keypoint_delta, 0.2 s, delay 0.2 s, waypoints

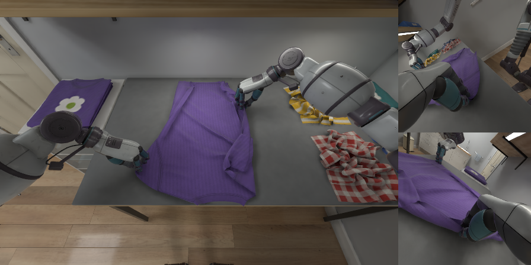R 207 528 537, -10 100 0, -99 -10 7, 0, tips 22 47 154, 30 62 155, 10 60 155. L -221 537 233, 12 99 -1, -99 12 0, 0, tips 19 -47 153, 30 -61 154, 4 -59 153. Base. Head 0 54. Camera 1366, 0 81 58, 100 0 0

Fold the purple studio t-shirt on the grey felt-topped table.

R495475500500500500500500500t505542479i498473486m497487492 L496486498500500500500500500t507463482i498526487m503510494 B500500500 E500500
